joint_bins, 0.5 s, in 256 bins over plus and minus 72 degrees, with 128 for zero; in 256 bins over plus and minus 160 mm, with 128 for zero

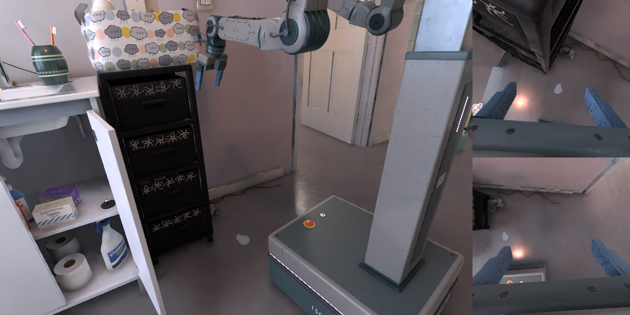R joints 16 13 101 13 -102 2, 585 -320 949, 26 0 -97, 0 -100 0, 110. L joints 4 -3 94 -9 -77 14, 557 239 817, 37 10 -92, 25 -97 -1, 95. Torso joints 886. Camera -320 745 967, 74 -52 -42, -60 -80 -6

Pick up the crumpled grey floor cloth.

128 128 128 128 128 128 255 130 122 123 121 133 131 218 128
